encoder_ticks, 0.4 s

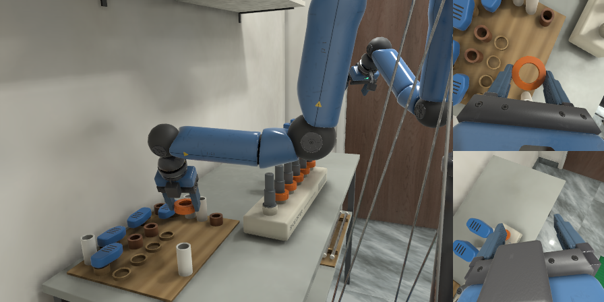R joints 24 -3 131 0 -83 0, 489 -398 370, 65 -29 -71, -40 -91 0, 94. L joints 43 1 94 27 -94 94, 415 392 157, 32 -32 -89, -71 -70 0, 59. Torso joints 824. Base. Camera -384 793 542, 80 -54 -27, -57 -82 -5
2322,2010,3537,2049,1109,2046,94,2538,2058,3118,2351,982,3112,59,824,0,0,2048

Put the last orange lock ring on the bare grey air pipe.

2322,2009,3538,2050,1109,2045,94,2409,1938,3318,2345,986,3303,50,824,0,0,2048
